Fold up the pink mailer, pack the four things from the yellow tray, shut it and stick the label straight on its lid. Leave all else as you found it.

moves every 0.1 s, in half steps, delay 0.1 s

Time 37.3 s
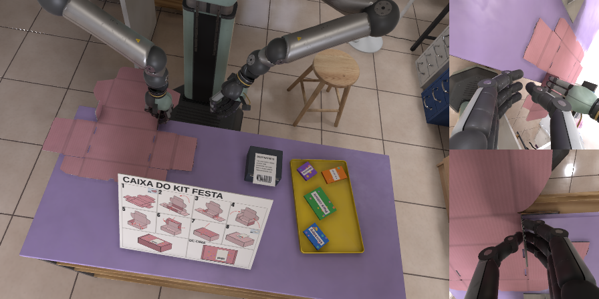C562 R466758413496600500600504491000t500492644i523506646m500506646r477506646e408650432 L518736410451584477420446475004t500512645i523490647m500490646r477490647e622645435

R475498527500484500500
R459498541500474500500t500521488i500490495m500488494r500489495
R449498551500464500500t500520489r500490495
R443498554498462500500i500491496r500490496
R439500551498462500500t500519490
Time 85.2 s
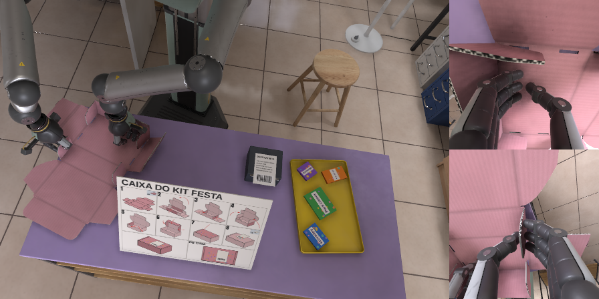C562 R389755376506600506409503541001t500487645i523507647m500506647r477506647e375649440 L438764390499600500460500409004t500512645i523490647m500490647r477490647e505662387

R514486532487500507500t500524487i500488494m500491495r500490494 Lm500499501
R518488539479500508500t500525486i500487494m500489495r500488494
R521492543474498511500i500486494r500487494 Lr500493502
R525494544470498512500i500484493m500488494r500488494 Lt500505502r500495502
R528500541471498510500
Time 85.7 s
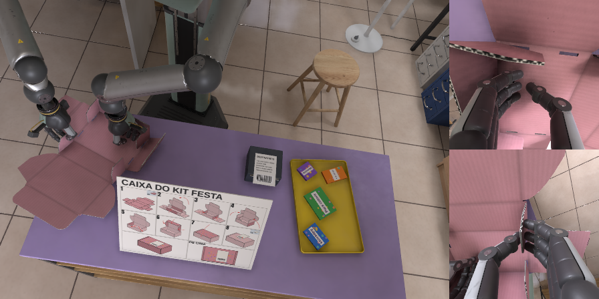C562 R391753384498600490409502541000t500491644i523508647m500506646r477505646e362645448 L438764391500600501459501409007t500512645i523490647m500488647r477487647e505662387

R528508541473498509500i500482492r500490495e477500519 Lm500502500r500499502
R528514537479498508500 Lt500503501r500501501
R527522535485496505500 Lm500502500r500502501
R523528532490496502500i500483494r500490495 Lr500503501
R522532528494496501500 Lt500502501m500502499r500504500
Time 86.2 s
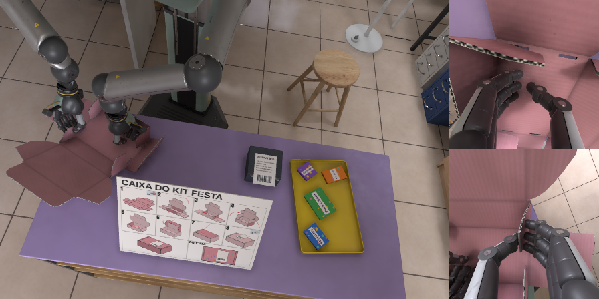C562 R395754392487592464409503541000t500490645i523509646m500506646r477503645e355645454 L438764391499600501459501409007t500513645i523490647m500489647r477485648e505662387

R519534525498496500500 Lm500502499r500505500
R516534519502494500500 Lt500501501m500502499r500506500
R511530514 Lm500500499r500507500
Lt500500501m500499500r500508500
Lm500499500r500509499
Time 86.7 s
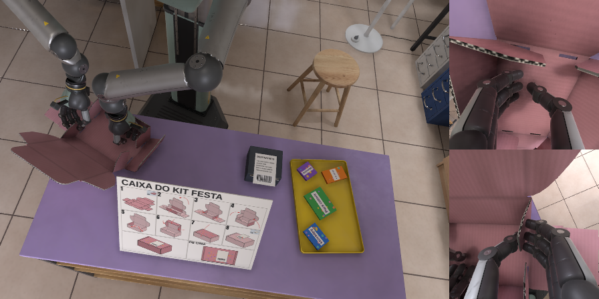C562 R397755395484589458409503541000t500490645i523510647m500506645r477502645e355647454 L438764391499600501459501409005t500514646i523490647m500491646r477485648e505662387

Lt500499500
R507518505506496497500 Lr500510498
R506506501502498500500 Lr500509498
R506502501496500503500
R509504504493498503500 Lt500502501
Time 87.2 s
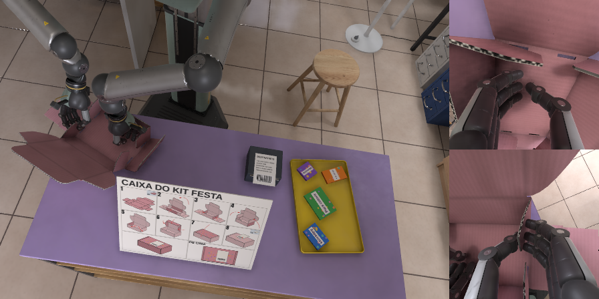C562 R397755395484589457409503542000t500490645i523510647m500506645r477502645e355646454 L438764390499600500459500409003t500511645i523489646m500490646r477493646e505662387

R510506510491498506500 L504496501500524498500t500507501i500497500m500496500r500495500
R513508512489498508500 L502464498501560496500t500511501i500493500m500492500r500488500
R511510512485498509500 L497432493501584496500t500514500i500490500m500489500r500485500e484428499
R509512513485498509500 L499422486501588496500i500490500m500490500r500486501e482408500
R507510513489498506500 L504424479501590496500t500506500e485416505
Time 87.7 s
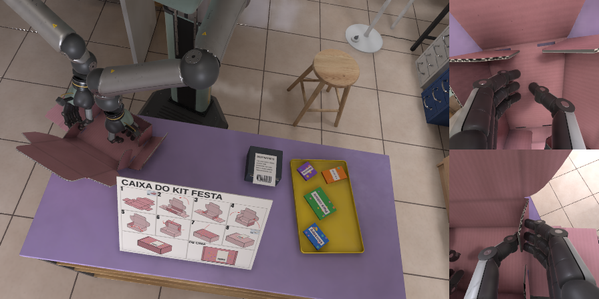C562 R398755395478583448409502541000t500490645i523509648m500506645r477503644e357648453 L438757389502600500429501430018t500519645i523483646m500483646r477486646e502654387

R505508507494498503500 L512430469499590494500i500497500e499430504
L516440458499590494500e503438506
L516458448499588496500e505452505
L518474437497590496500e507472503
L519488429497590496500
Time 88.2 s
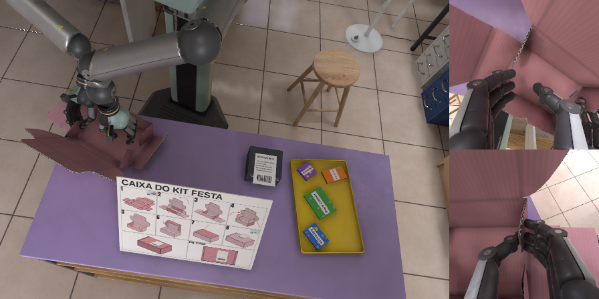C562 R399756397476579444409501541000t500490645i523508648m500506645r477503645e358650452 L441739378505600495401505515030t500524645i523477646m500477646r477478647e503633388

L514498446497566496500
L506498476
L502498498498506500500
hold
hold
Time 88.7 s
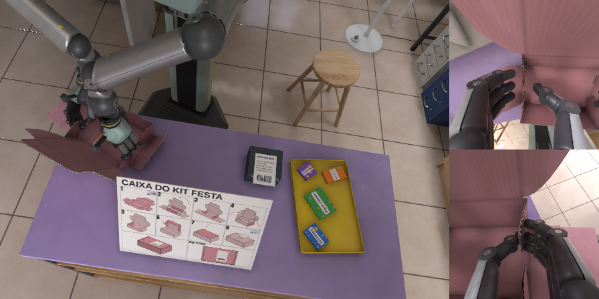C562 R399756397476579444409501541000t500490645i523508648m500506645r477503645e358650452 L443739368504600492414507550030t500524645i523477646m500477646r477477647e504631389

Ri500483492m500489495 L502506502502500500500t500499500r500501500
L508532500507496497500t500496500i500503500m500503500r500504500
L514558497513492493500t500495500i500505500m500504500r500505500
L509562494509494494500t500495500m500504500r500505500
L503550493t500495500i500505500m500504500r500505500
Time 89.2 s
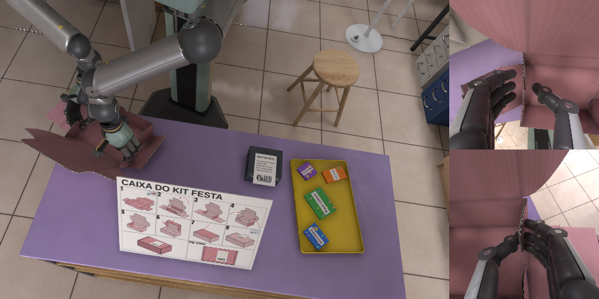C562 R399756397476579444409501541000t500490645i523508648m500506645r477503645e358650452 L444745368506600497413507548026t500522645i523479646m500479646r477480647e502636388

L500526498t500495500i500505500m500504500r500505500
Lt500495500i500505500m500504500r500505500
Lt500495500i500505500m500504500r500505500
L502498500t500495500i500505500m500504500r500506500
Lt500495500i500505500m500504500r500506500
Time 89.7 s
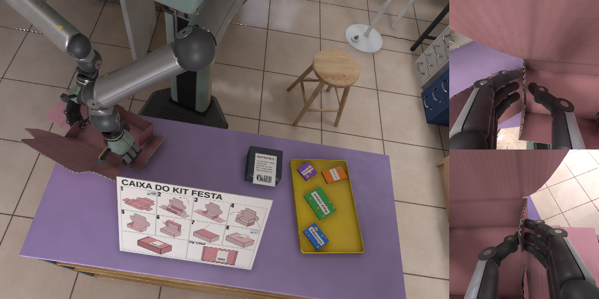C562 R399756397476579444409501541000t500490645i523508648m500506645r477503645e358650452 L444752367508600498412507547013t500515645i523487647m500484646r477487647e499641388

Lt500495500i500505500m500504500r500506500
Lt500495500i500505500m500504500r500505500
Lt500497500i500501500m500504501
Lt500500499i500500499m500504500r500501499
Ri500483491 Lt500500499i500500499m500505500r500501499
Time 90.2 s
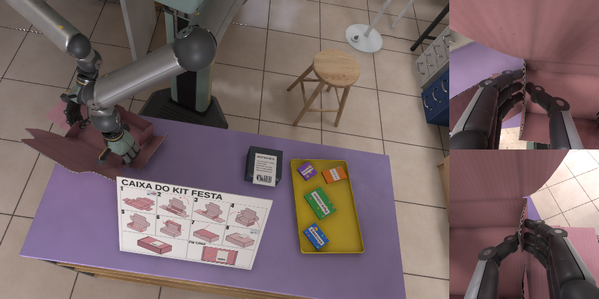C562 R399756397476579444409501541000t500490645i523508648m500506645r477503645e358650452 L444752367507600498412507547003t500510646i523491647m500490647r477494647e499641388

Lt500494498i500504499m500502499r500504499
Lt500484493i500509497m500506497r500509497
Lt500476487i500514494m500510494r500513494
Lt500474485i500515493m500512494r500515493
hold
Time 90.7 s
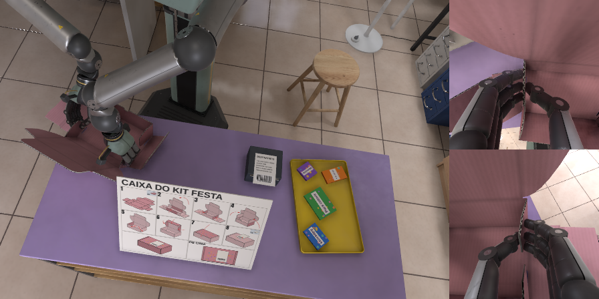C562 R399756397476579444409501541000t500490645i523508647m500506645r477503645e358650452 L444752367507600498412507547000t500508645i523492647m500493646r477495647e499641388

hold
Lt500476486
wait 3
R503504495 L506498499500498500500
R506504489500496500500 L511498496500496500500
R510504480500492500500 L518498490500494502500
R513504473500490502500 L522498488500492502500
R515504471500490502500 L524498487500490500500
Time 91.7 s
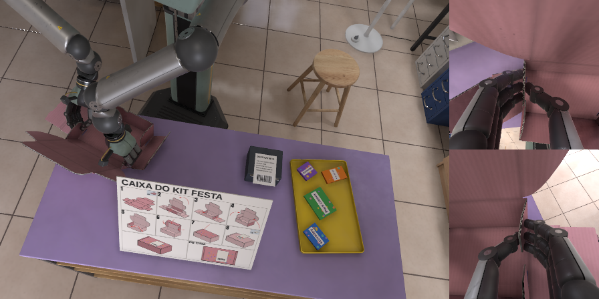C562 R400756394478579443407502538000t500490645i523508647m500506645r477503645e359650451 L447752365507600499411507544000t500508645i523492646m500493646r477495647e502641387

R515504473500490500500i500482490r500491496 L524500487500490500500
R512504477500492500500 L518500490500492500500
R509504484500494500500t500518491i500486494m500492497r500493498 L513498493
R505504493t500506497i500495498m500497499r500497499 L508498498500498500500
Rt500499500i500500501m500501500r500501500 Li500514494r500516492
